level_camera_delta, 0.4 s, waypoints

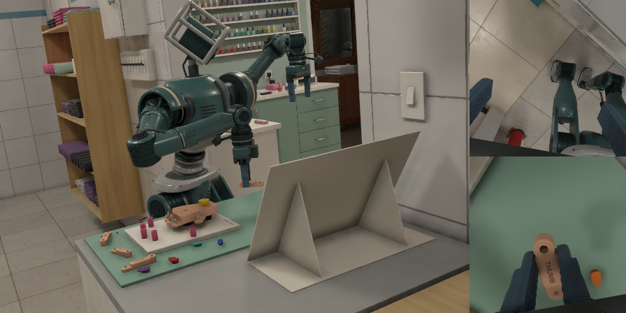R -10 438 1538, 0 100 0, 16 0 99, 22. L 226 251 1996, 0 100 0, -58 0 -81, 110. Base. Camera 529, -2 22 97, 99 11 0

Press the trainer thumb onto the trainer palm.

R427480407500594501478 L500500500500500500500 B500500500
